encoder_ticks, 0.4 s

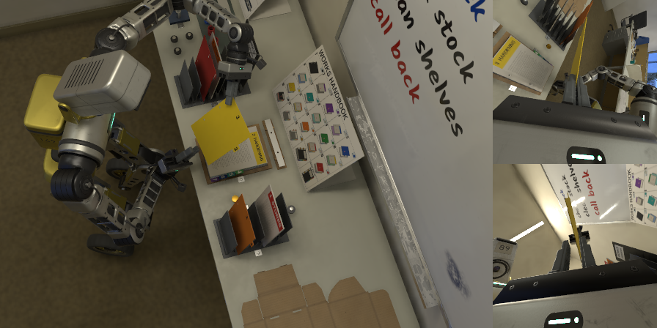R joints 27 13 -99 76 -118 -93 50, 330 33 150, 59 29 75, 59 48 -65, 19. L joints 75 61 -62 103 127 -72 2, 431 146 331, -1 -79 -61, -60 -48 64, 1. Torso joints 396. Base. Camera 501 -643 1916, 1 35 -94, 99 15 6
2350,2199,924,2916,708,985,2619,19,2906,2741,1341,3219,3490,1232,2067,1,396,0,0,2048

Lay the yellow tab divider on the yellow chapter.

2386,2197,949,2959,732,1036,2601,14,2906,2741,1342,3219,3490,1232,2067,0,396,0,0,2048
